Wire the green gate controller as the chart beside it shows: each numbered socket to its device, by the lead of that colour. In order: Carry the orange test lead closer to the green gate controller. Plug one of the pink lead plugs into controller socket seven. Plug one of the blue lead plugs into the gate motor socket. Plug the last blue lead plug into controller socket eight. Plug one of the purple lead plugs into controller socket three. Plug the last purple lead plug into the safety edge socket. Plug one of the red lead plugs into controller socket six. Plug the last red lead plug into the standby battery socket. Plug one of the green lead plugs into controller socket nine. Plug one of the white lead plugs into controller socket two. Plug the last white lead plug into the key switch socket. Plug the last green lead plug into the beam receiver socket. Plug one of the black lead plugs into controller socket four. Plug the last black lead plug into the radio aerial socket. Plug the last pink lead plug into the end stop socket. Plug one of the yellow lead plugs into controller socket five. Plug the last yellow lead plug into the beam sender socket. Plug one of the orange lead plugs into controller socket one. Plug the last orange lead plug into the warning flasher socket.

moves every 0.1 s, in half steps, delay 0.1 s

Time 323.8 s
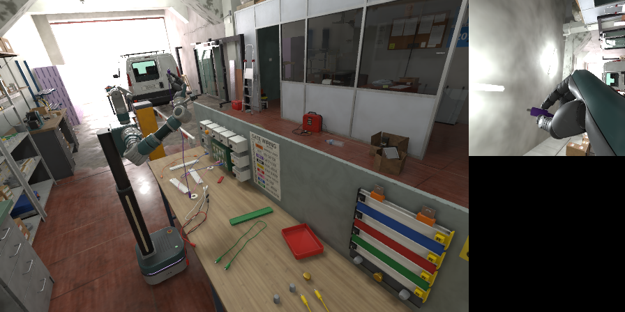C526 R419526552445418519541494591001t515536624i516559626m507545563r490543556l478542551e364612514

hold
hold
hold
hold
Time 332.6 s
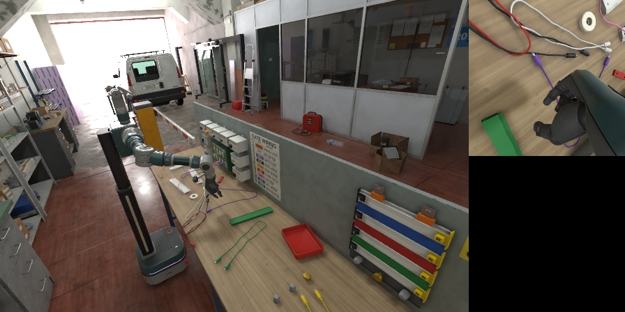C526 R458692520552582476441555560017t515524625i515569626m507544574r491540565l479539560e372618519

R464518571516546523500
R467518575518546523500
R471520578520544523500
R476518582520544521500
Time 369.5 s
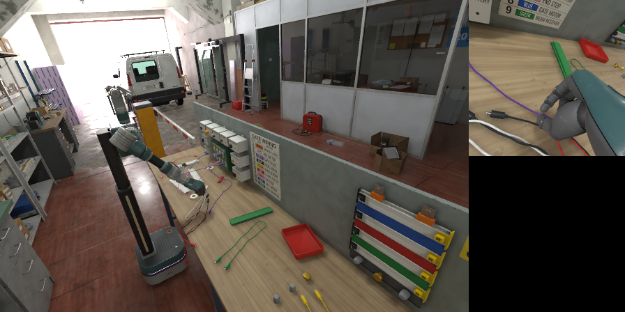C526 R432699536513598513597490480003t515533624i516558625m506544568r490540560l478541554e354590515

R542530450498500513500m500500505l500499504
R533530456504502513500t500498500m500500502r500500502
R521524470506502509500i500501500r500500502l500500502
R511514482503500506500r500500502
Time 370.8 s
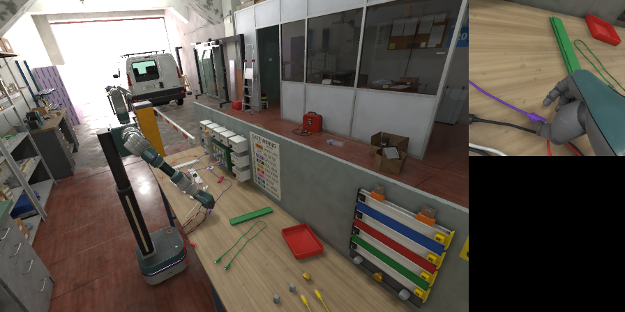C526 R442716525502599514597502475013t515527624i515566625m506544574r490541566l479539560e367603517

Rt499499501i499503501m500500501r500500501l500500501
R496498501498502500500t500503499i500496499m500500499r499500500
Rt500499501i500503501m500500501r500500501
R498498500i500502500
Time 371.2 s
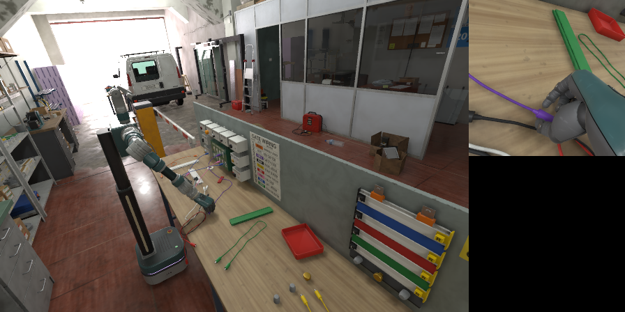C526 R442721526502599514596501474009t515529624i515564625m506544574r490540566l478539560e368607517

Rm500500501
hold
hold
R496500501
hold
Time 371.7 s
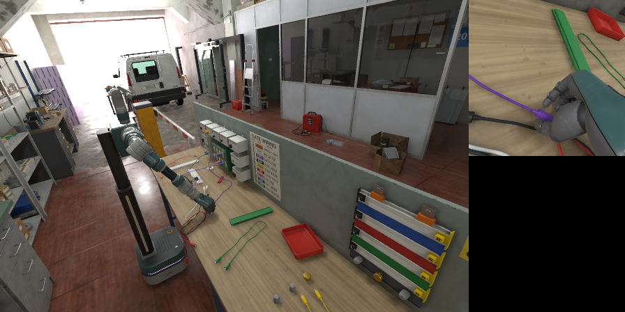C526 R442721526502599513596502473011t515529625i515566625m506544575r490540566l478539560e368607517

R498502500
R498502502
R498502502
R498502502
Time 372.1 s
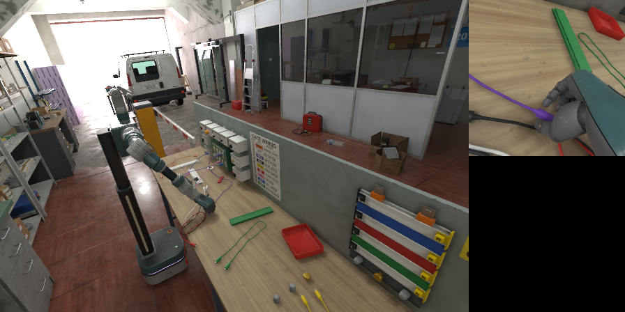C526 R442722526502599513596502473011t515529625i515566625m506544575r490540566l478539560e368608517

R498502500
R496502501t500504500i500499500
Rt500506500i500496500
Rt500506500
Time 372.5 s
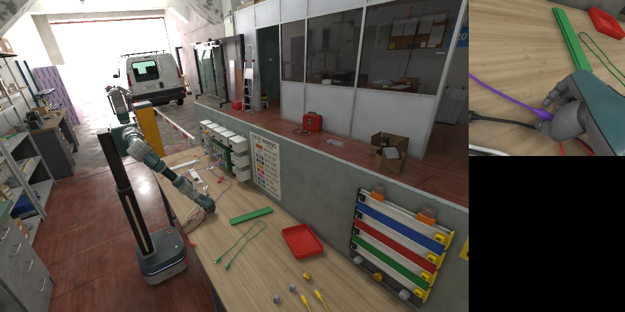C526 R442722526502599513596501473009t515530625i515566625m506544575r490540566l478539560e368608517

Rt500506500i500496500
Rt500505500i500495500
Rt500500499i500496500
R498502502t501505498i501495498m500500499r500500499
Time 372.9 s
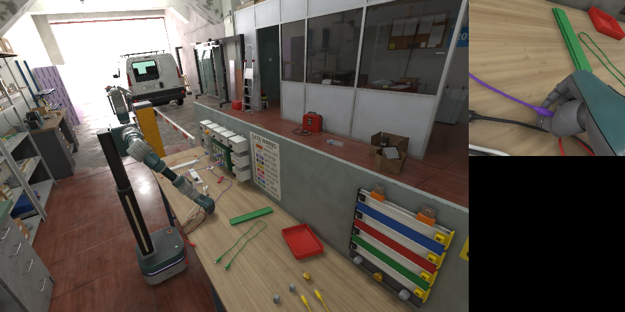C526 R442722526502599513596501473002t515535625i515562626m506544575r490540566l478539560e368608517

Rt501509497i502491497m500500497r500500497l501500498
Rt501513496i502489496
Rm500500497r500500497l501500497
Rm500500497r500500497
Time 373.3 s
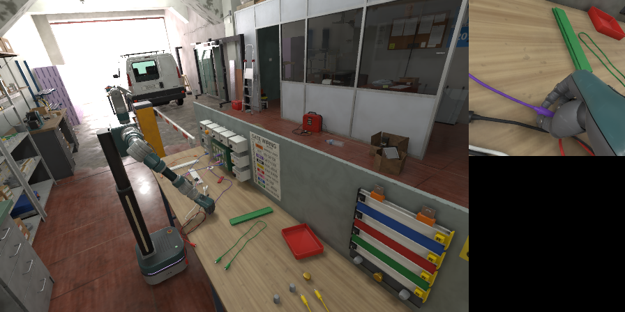C526 R442723526502599513596501473001t515536624i516561625m506544572r490540564l479539558e368608517

Rm500500497r500500497l501500497
Rm500500497r500500497
hold
Rm500500497r500500497l500500498
R498494500t502513496i502487496m500500497l500500498
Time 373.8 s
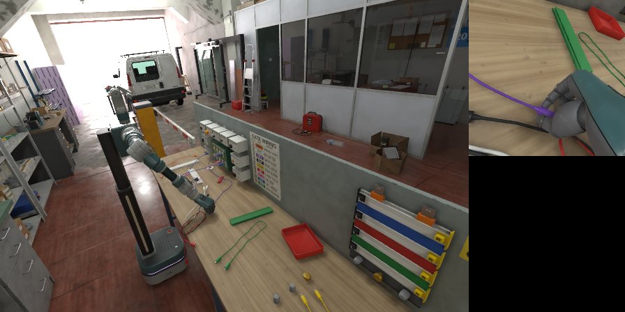C526 R442723526502599513596501473001t515536624i516561625m507544568r491540560l480539555e368608517

R496472501t502517494i503483494m500500497r499501498
R495442505500496498500t502518493m500500497l500501499
R483420521495484493500i502482493l500501499
R471410540489470486500t502518493i502482493m500501498r500501499
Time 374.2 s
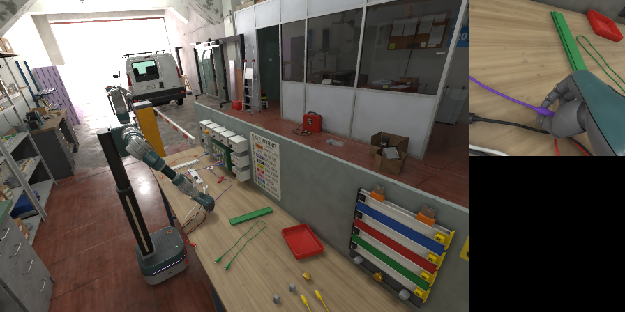C526 R442717526502599513597501474001t515537624i517561625m507544565r490540558l479540553e367603517

R462416551484460480500l500501499
R460426558484456480500r500501499
R460436560486454480500
R460442560489452482500
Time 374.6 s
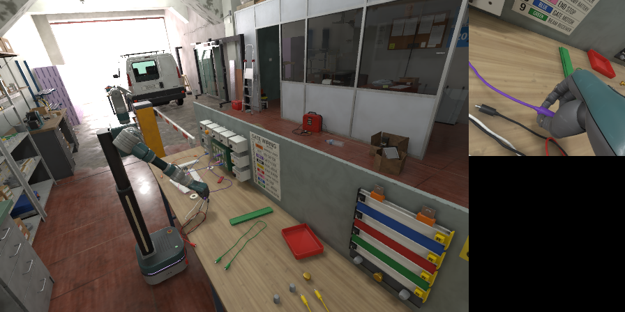C526 R435700535512599505599488500001t515537624i515561625m507545563r490541557l478541552e355592514

R462446560491452481500r500502499l500501499
R462448560491450481500
R464452561493450483500
R464456561495450485500
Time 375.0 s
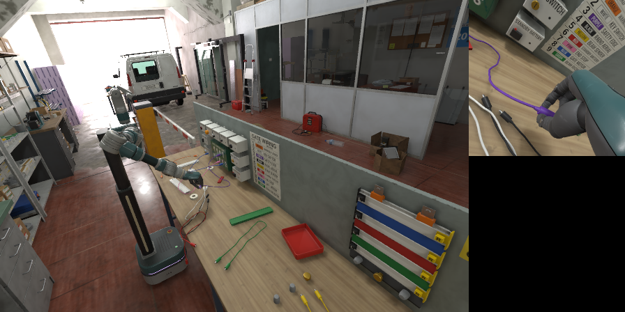C526 R428689547525597503590476535001t515537624i515561625m507545563r490543556l478542551e340591510

R467460563496448487500
R467464563498448486500
R467468565498448488500e451574486
R469470566498448490500
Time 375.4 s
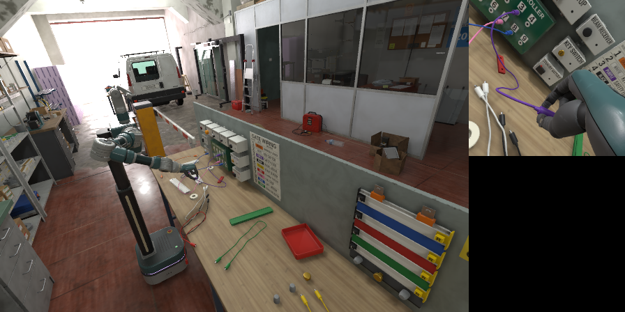C526 R420680560533594510568469566001t515537624i515561625m507545563r490543556l478542551e327600507

R470472568499448492500
R470476570501448492500
R470482572501446494500
R471486576501446496500e540536497
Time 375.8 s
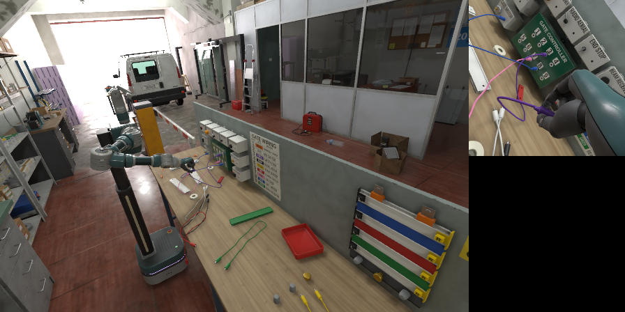C526 R414675574534592522537466587001t515537624i515561625m507545563r490543556l478542551e324611506

R470490583500446498500e557528500
R471494587500448498500
R470500593498448500500
R469504601498448502500
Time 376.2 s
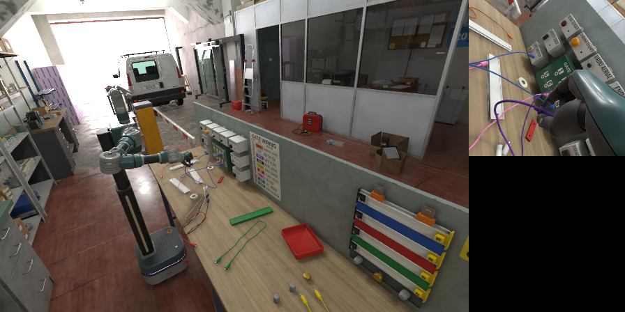C526 R407673591525591533500466594001t515537624i515561625m507545563r490543556l478542551e335616506

R469514609495448507500
R468520615493452507500
R469528619492458510500
R469532621490464510500
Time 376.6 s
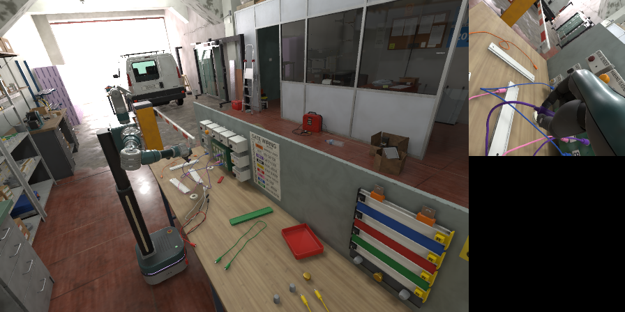C526 R400675613509593536467468589001t515537624i515561625m507545563r490543556l478542551e360617512

R469540619486472511500e633514594
R471544619483480509500e621510606
R472546617483488509500e609504619
R472550617481496509500e594510625
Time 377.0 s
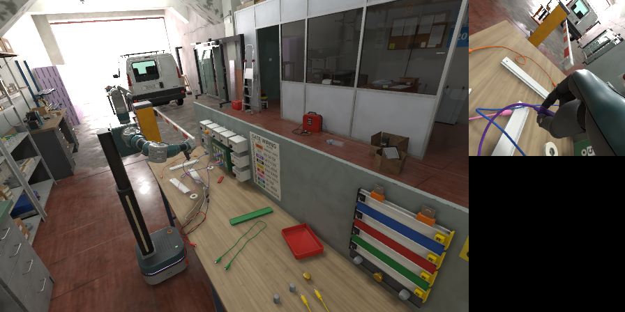C526 R394684637495596527451474583001t515537624i515561625m507545563r490543556l478542551e388620532

R474556614479502508500e581506636
R473558612477506506500e567502638
R476556606476514504500
R478556602478520502500
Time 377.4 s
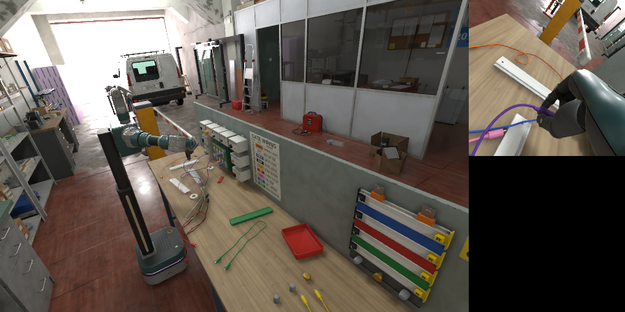C526 R389695661488599512452484586001t515537624i515561625m507545563r490543556l478542551e406620561

R483560597478522500500
R490566591480522500500
R512572569486516499500
R532576541494510499500
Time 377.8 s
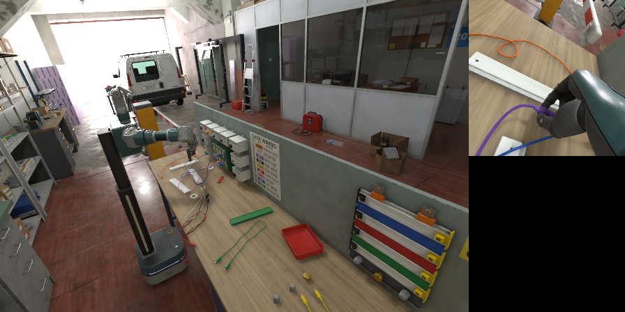C526 R386708681487599497465498594001t515537624i515561625m507545563r490543556l478542551e412619592

R536564518498504498500
R528544507
R513520506
hold
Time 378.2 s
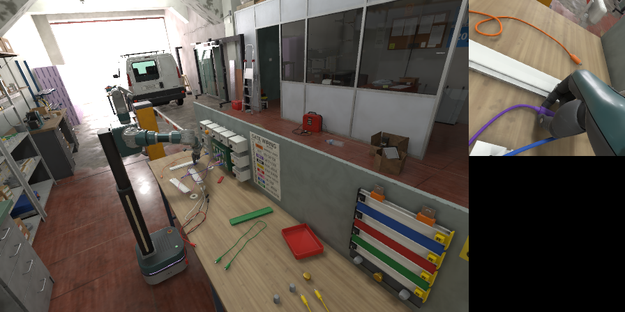C526 R393722686487599494469502595001t515537624i515561625m507545563r490543556l478542551e410629599

hold
hold
hold
Ri503483494
Rt501510496i502489496m500500502r500498502l500499501
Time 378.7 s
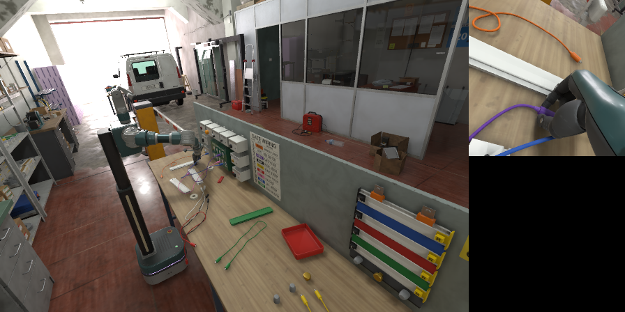C526 R393722687488599494469502595001t515537624i515561625m507545563r490543556l478542550e410630599

Rt500497499i500500499m500499507r500498504l501499504
Rt500489500i499507500r500498509l501498508
Rt500488500i499508500r500499505l501498505
Ri499507501m500500502l500499502
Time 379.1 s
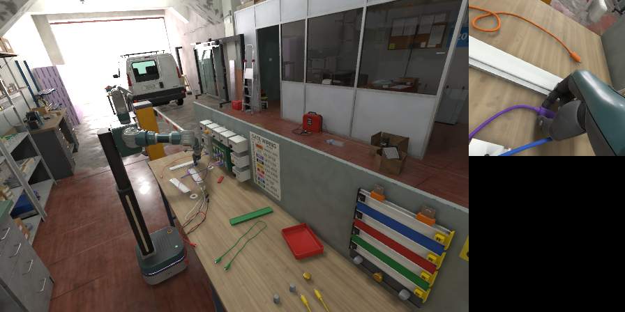C526 R393722687488599494469502595005t515533623i516563625m507544568r490541560l479541555e410630599

Rt500496500i500503500m499500502r500500502l500500502
Rl500500502
R496496501m500500502
R498480502t501501501m500500502r500500502
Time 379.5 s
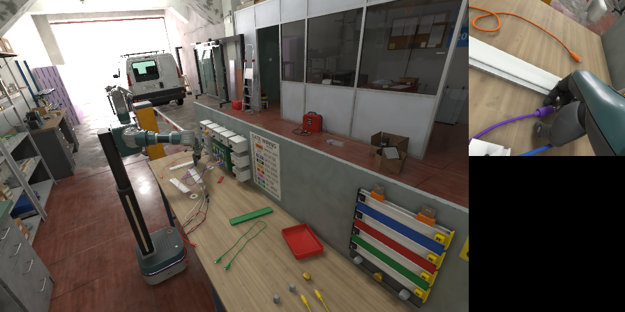C526 R393722687488599494469502595017t514524624i515569625m506544571r490541564l478540558e410630599

R503460504m500500502
R505440503i500499500m500500502
R505432503
R505440505
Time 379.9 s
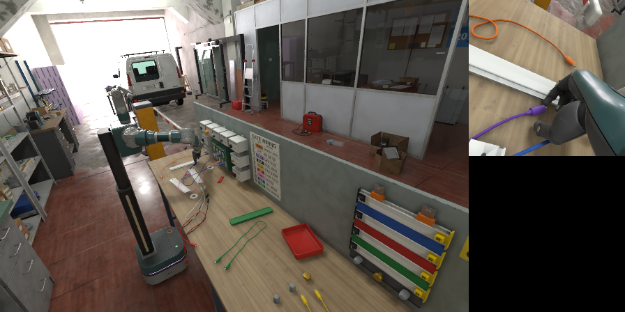C526 R394715687488599494469502595016t515525625i515570625m506544573r490541566l478540559e411625598

R503456504
R500478502
hold
R496500501
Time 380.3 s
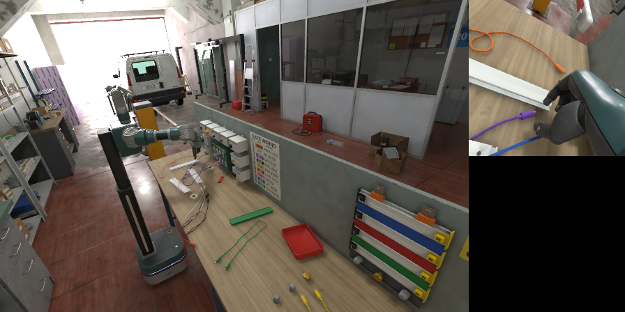C526 R396706687488599494469502595016t515525625i515569625m506544574r490541566l478540559e411619597

hold
R496496499502498500500
R492488491506488497500
R487476482509476496500
R483464473513464494500
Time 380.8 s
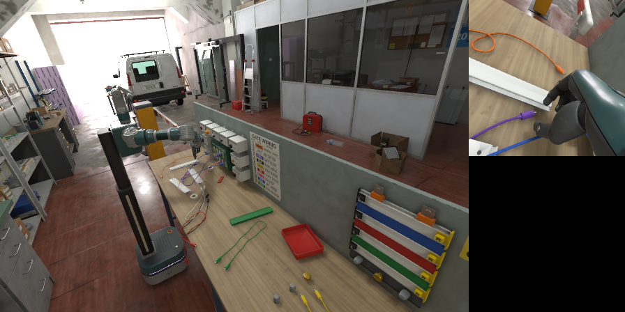C526 R395705687488599495465500594016t515525625i515569625m506544574r490541566l478540559e411619595

R480456467515454493500
R480454465517450493500
R481458463517448493500
R481462463515448493500
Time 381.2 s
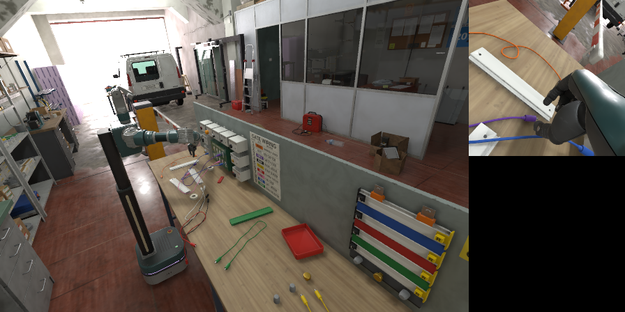C526 R392696681494600503439493579016t515525625i515569625m506544574r490541566l478540559e411621586

R483466462513448494500
R485470464511448494500
R487474464511448494500
R489476463511448494500
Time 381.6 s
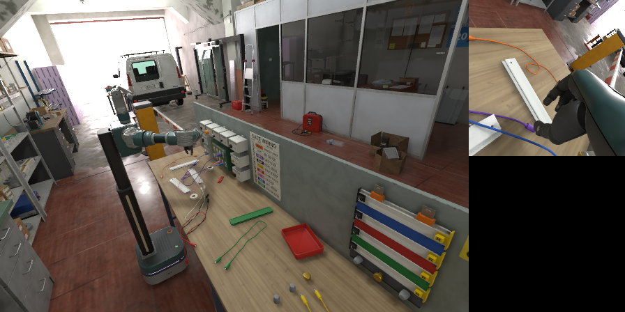C526 R389689673496599512414490550016t515525625i515569625m506544574r490541566l478540559e411622580

R489480463509448494500
R492484465509448494500
R492488467507448495500
R494490469507448493500
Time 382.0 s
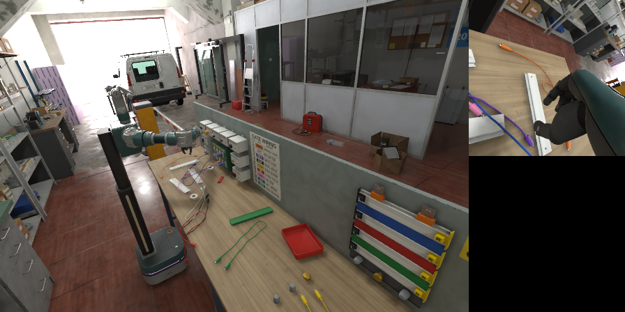C526 R388685665494598518401492513016t515525625i515569625m506544574r490541566l478540559e411622579

R494494469507446493500
R495496470507446493500
R495498470507448493500
R495502474506448491500
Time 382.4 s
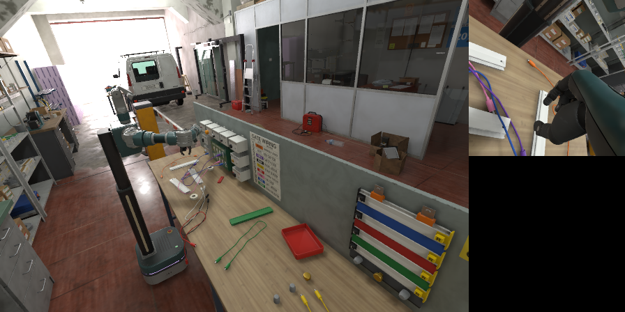C526 R387683658491597521403497475016t515525625i515569625m506544574r490541566l478540559e411622580

R496504476504448491500e502488514
R498506478504448491500
R498508480504448491500
R499512484504446489500
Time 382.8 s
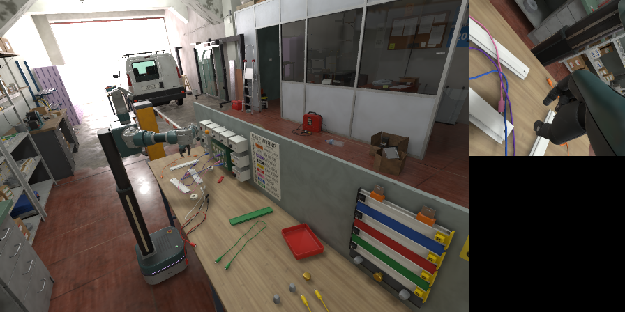C526 R387684653489597522420504441016t515525625i515569625m506544574r490541566l478540559e411620583

R500514486504448489500
R498514490502448489500
R499516492502448487500
R498518498503448485500
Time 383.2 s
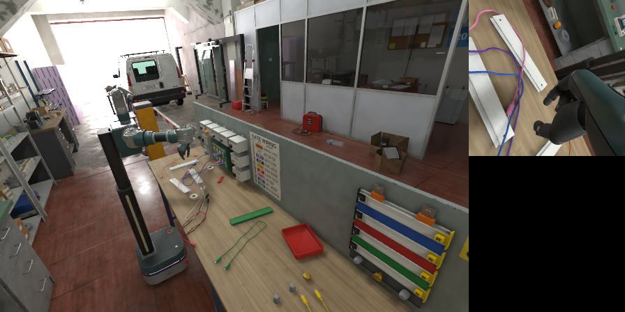C526 R387687650488597521448512415016t515525625i515569625m506544574r490541566l478540559e411619586

R498520500503448485500
R497522505503450483500
R497524509503450483500e498492535
R497524515503450481500
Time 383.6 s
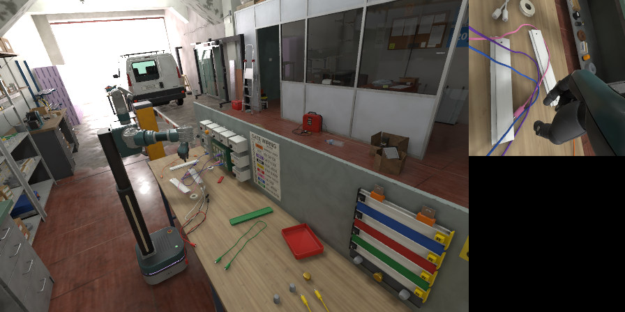C526 R388691650491598519485517403016t515525625i515569625m506544574r490541566l478540559e412619592

R495524519504450479500
R494526523504452477500
R495526527506454475500
R494526534507456472500
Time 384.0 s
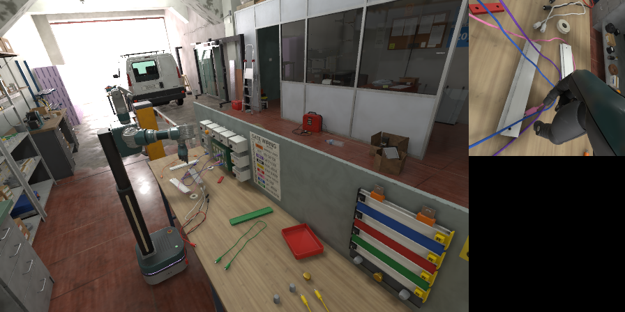C526 R388697653498598519523519405016t515525625i515569625m506544574r490541566l478540559e411618600

R493526538509456470500
R491526542511456470500
R492526544512458467500
R490526548516462467500
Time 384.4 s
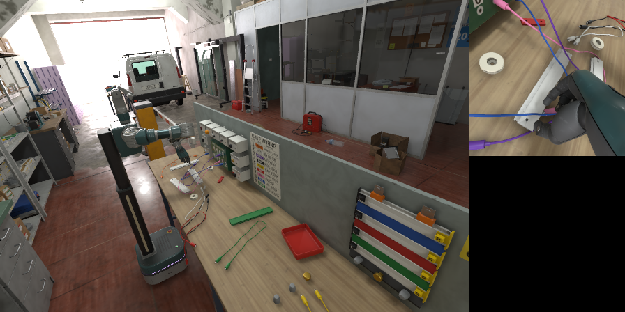C526 R387702661511596527556516419016t515525625i515569625m506544574r490541566l478540559e409620611

R491526552518464466500
R491524552519468468500
R492520548517472472500
R492514536515478479500
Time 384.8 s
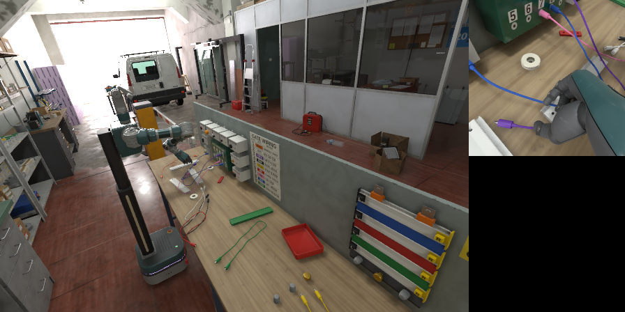C526 R386708672524587543578509438016t515525625i515569625m506544574r490541566l478540559e405623623

R494510523510486486500
R496504511505494493500
hold
hold
